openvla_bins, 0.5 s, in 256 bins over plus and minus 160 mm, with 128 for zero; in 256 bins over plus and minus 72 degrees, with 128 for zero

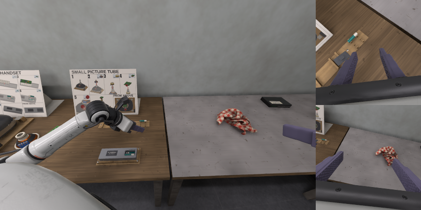R 327 45 226, -9 -10 99, 99 -9 9, 128. L -109 115 609, 36 36 86, 78 39 -49, 58. Base. Head 27 39. Camera 547, 0 -78 -63

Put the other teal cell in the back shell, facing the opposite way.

128 128 128 128 128 128 255 138 93 181 111 83 100 115 128 128 128 128 128
